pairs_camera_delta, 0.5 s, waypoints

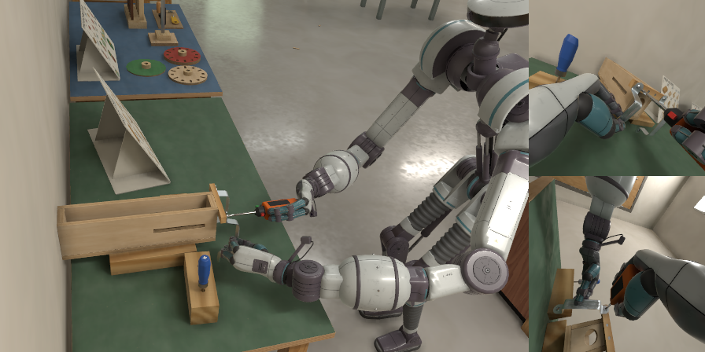R 18 107 1417, -92 24 -32, 36 10 -93, 35, tips 7 32 151, 31 84 154, 8 92 155. L -84 193 1400, -44 -23 87, 88 6 46, 2, tips 23 -41 153, 31 -63 154, 6 -63 153. Base. Camera 1888, 13 -79 -60

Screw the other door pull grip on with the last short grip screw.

R: position x=-12 y=+0 z=-2 rotation rx=+0.1 ry=+0.3 rz=-0.1 grip=-16 thumb thumb_x=+3 thumb_y=+37 thumb_z=-13 index index_x=-1 index_y=-22 index_z=-7 middle middle_x=-1 middle_y=-15 middle_z=-4 | L: position x=-1 y=+0 z=+1 rotation rx=-0.1 ry=-0.1 rz=+0.1 grip=-2 thumb thumb_x=-4 thumb_y=-24 thumb_z=-9 index index_x=-2 index_y=+16 index_z=-7 middle middle_x=+0 middle_y=+4 middle_z=-2 | base forward=+0 left=+0 turn_left=+0.0
